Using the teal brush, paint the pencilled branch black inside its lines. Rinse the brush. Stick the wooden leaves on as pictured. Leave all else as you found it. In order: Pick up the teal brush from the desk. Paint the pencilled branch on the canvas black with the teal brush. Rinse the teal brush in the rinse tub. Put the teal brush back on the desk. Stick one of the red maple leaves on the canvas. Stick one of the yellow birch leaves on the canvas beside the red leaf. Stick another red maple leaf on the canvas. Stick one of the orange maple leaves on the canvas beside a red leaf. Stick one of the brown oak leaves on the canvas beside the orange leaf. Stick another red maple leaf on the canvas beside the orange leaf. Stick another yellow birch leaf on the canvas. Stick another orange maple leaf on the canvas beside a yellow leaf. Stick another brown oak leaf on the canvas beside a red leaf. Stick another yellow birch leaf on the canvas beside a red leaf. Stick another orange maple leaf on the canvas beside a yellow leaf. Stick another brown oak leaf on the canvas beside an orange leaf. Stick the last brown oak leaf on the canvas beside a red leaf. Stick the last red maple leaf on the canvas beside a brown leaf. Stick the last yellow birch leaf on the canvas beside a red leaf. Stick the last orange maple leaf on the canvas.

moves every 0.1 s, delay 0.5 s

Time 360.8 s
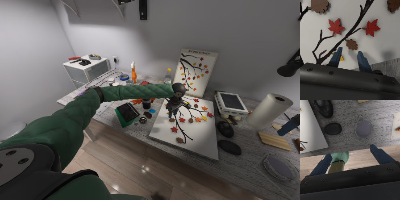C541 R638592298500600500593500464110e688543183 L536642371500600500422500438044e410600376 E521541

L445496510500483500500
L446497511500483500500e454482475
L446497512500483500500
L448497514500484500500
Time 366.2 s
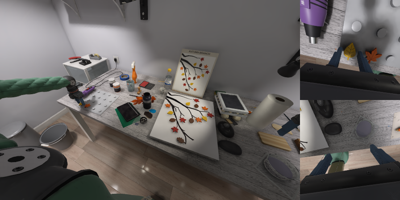C541 R640592299500600500593500464110e690543183 L352655416500600500592500461044e318551304 E521541

hold
L502486498500502501500
L506475497500505501500
L523475492500506500500
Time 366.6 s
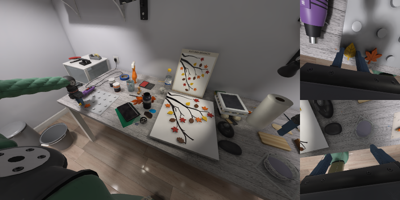C541 R639592299500600500593500464110e689543183 L352655416500600500592500461033e318551304 E521541

L540480486500506500500
L549485484500505500500
L552488484500505499500
L552491484499506499500
L552491483499506500500
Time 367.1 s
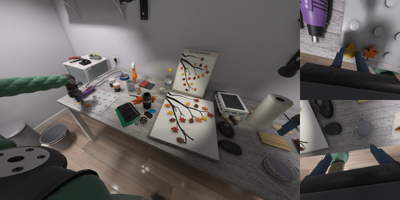C541 R640592299500600500593500464110e690543183 L352651416500600500591500459033e318550302 E521541

L551491483500505500500
L552492483500505499500
L552493483500506500500
L552494483500506500500
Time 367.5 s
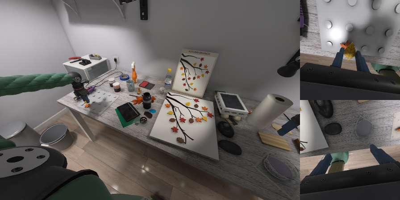C541 R640592299500600500593500464110e689543183 L373643410500600501587501450033e318549302 E521541

L552495483500506500500
L553495484500506499500e513520526
L553496483500506499500e516520528
L551496484500506500500e518520530
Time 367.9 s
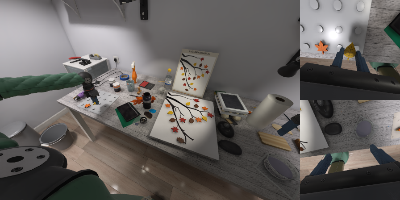C541 R639592299500600500593500464110e689543183 L396640402500600500582500443033e319553307 E521541

L552498483500506500500e522526532
L552498483500507500500e523527532
L552499482499507500500e526526534
L552498483500507500500
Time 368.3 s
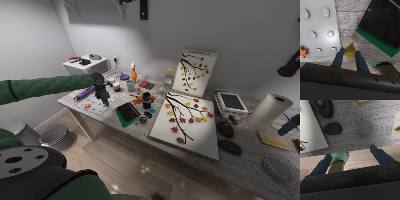C541 R639592299500600500593500464110e689543183 L419639395500600500577500436033e323561315 E521541

L552499483500506500500
L552499483500506499500
L552499484500507499500
L552499483500507500500
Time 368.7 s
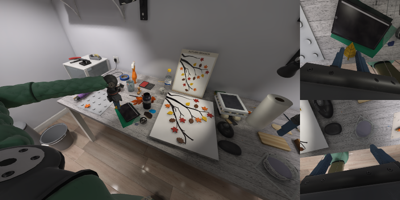C541 R639592299500600500593500464110e689543183 L442638388500600500570500428033e331571328 E521541

L552500483500507500500
L553500483500507499500e549521533
L551501483500506499500
L551501483500506500500
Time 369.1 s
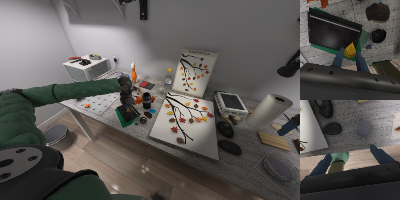C541 R639592299500600500593500464110e689543183 L465638380500600500563500422033e345581342 E521541

L551502483500507500500
L552503483500507499500
L551504484500507499500
L551504484500507500500
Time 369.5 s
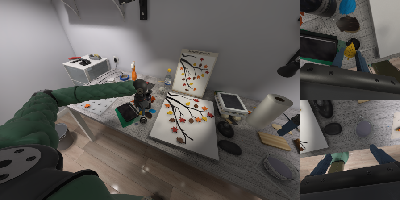C541 R639592299500600500593500464110e689543183 L488638373500600500554500416033e363592356 E521541

L550504483500506500500e557512516
L551505483500506499500e557510514
L550505484501507499500
L550506484500507500500
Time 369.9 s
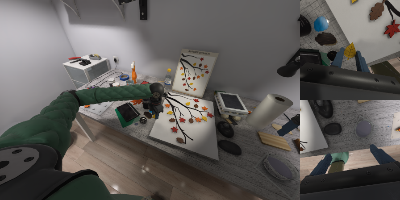C541 R639592299500600500593500464110e688543183 L511640366500600500545500411033e386600367 E521541

L550506484500506500500
L549506484500506499500
L539505487500505499500
L527503491500504499500
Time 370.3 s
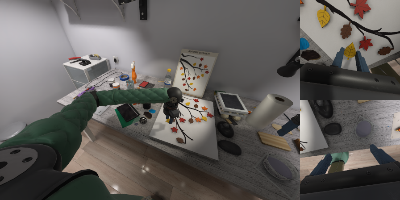C541 R639592299500600500593500464110e688543183 L534642359500600500536500407033e410606374 E521541

L513500495
L502499498
hold
hold
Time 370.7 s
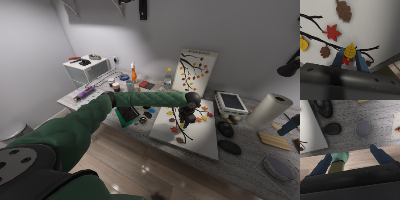C541 R638592299500600500593500464110e688543183 L556646352499600500526500404033e434610376 E521541

hold
hold
L498499500
hold
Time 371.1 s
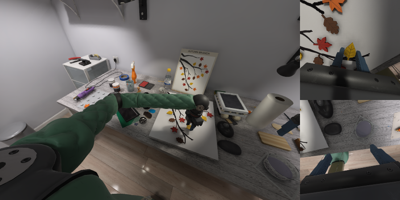C541 R638592299500600500593500464110e687543183 L563647349500600500523500403033e441611376 E521541

L498499500
hold
hold
hold
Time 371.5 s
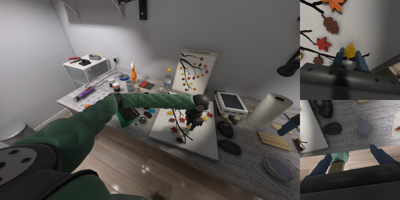C541 R638592299500600500593500464110e688543183 L563647349500600500523500403033e441611376 E521541

L498505499
L498511499
L498512500
L498509500501500500500
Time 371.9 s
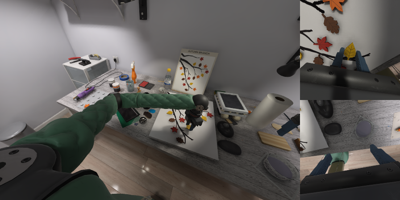C541 R638592299500600500593500464110e688543183 L563647349500600500523500403033e441611376 E521541

L499507499
L499506499
hold
hold
hold
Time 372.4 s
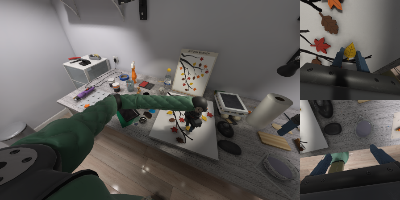C541 R638592299500600500593500464110e688543183 L563651349500600500523500403033e440613375 E521541

L499501499
L499500499500500500510
hold
hold
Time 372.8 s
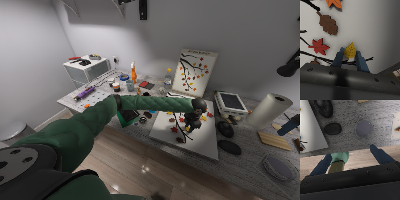C541 R638592299500600500593500464110e688543183 L563653350500600501523500403033e440614375 E521541

hold
L499496500
L499492500
L498487500500499500508
L491481501500496500500
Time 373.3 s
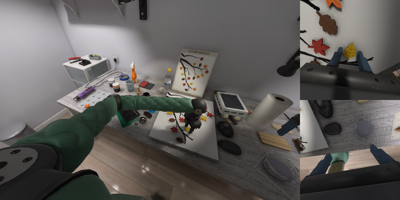C541 R638592299500600500593500464110e688543183 L563653349500600500523500403043e440614374 E521541

L482477504500493500500
L467481509500493500500e471490503
L454487512500494500500
L448490514500494500500
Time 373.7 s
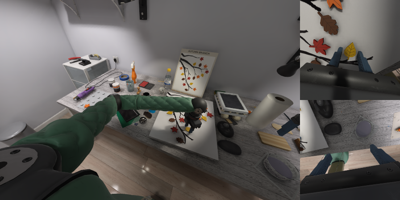C541 R638592299500600500593500464110e688543183 L563652350500600500523500403050e440614375 E521541

L448491514500494500500
L449491514499495500500
L450492514499495501500
L450493514500494501500
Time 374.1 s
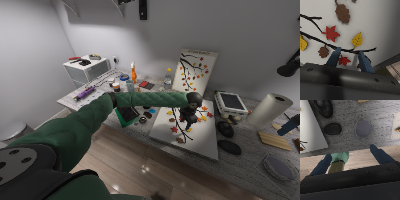C541 R638592299500600500593500464110e687543183 L552644352500600501532501405051e433610376 E521541

L449495513500494500500
L447495514500494500500e448484483
L447496514500494500500e448482481
L449496514500493500500
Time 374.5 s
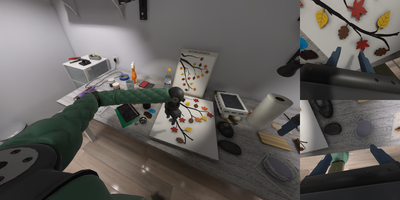C541 R638592299500600500593500464110e688543183 L530640359500600500540500408051e409607373 E521541

L449497514500493500500
L450497514500494500500
L449498514500494501500
L448499514500493501500
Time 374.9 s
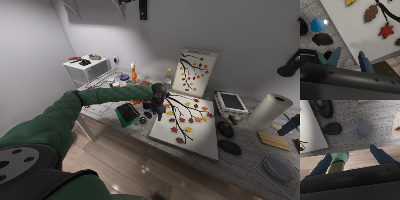C541 R639592299500600500593500464110e688543183 L508638365500600500548500412051e386601367 E521541

L449499514500493500500
L448499514500493500500
L449499514500493500500
L448499514500493500500
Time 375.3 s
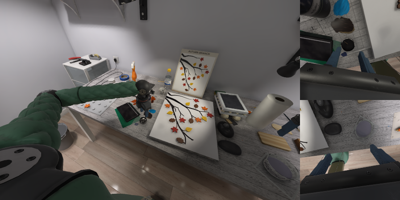C541 R639592299500600500593500464110e688543183 L486638372500600500557500418051e364593356 E521541

L449499514500494500500
L449499514501493500500
L449500514500493500500
L449501514500493500500
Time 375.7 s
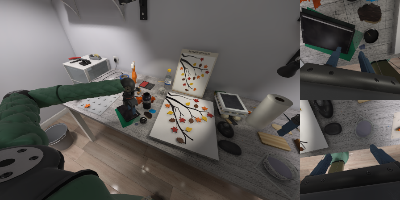C541 R639592299500600500593500464110e689543183 L464638378500600500565500424051e346583342 E521541

L450501513500493500500
L448501514500493501500
L449501514501493501500
L451503513501493500500
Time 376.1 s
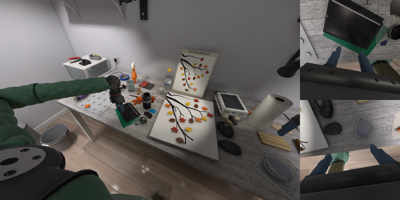C541 R639592299500600500593500464110e689543183 L442638385500600500573500431051e332572328 E521541

L449503514500493500500
L450503513500494500500
L450504513500494501500
L450504513500493501500
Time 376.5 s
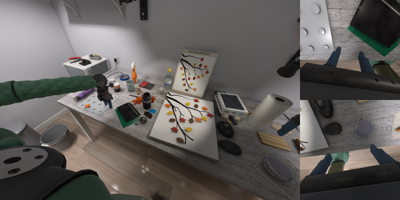C541 R639592299500600500593500464110e689543183 L419639392500600500580500439051e323561315 E521541

L450504514501493500500e496495491
L451505513501493500500
L452505512500493500500
L461505509500495501500
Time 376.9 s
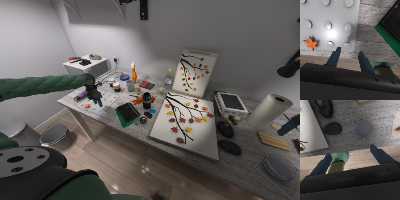C541 R639592299500600500593500464110e689543183 L397641398500600500585500448051e319553306 E521541

L474502507501497501500
L488499503501498500500
L496498500500499500500
hold
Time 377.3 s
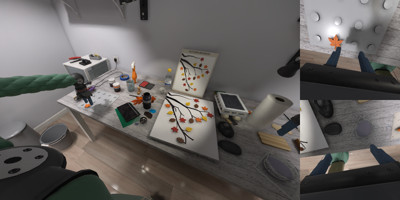C541 R639592299500600500593500464110e689543183 L375644405500600500590500457051e317548300 E521541

hold
hold
hold
L501498499
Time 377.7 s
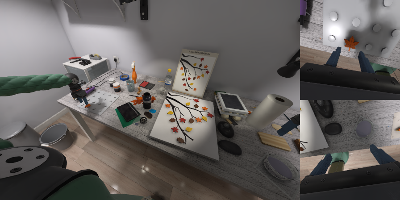C541 R640592299500600500593500464110e690543183 L366645407500600500592500461051e317547299 E521541

L502498499
hold
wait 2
L500505499
L500512499
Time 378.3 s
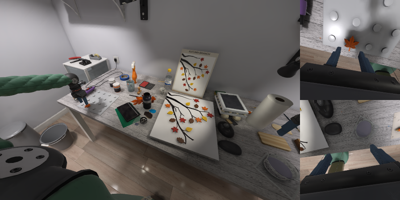C541 R639592299500600500593500464110e690543183 L366645407500600500592500461051e317547299 E521541

L500515499
L500514499
L501513499
L501510499
hold
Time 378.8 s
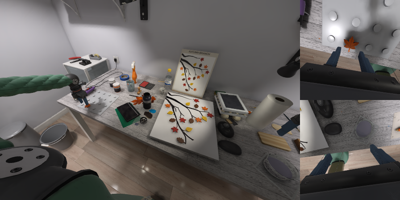C541 R639592299500600500593500464110e689543183 L366647408500600500592500461051e317547300 E521541

hold
L500498498500500500460
L500499498500500500460
L501499499500500500460
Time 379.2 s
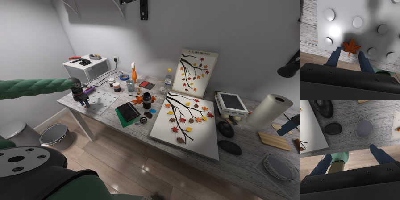C541 R639592299500600500593500464110e690543183 L366654408500600500592500461051e317549301 E521541

L501499500500500500460
hold
hold
hold
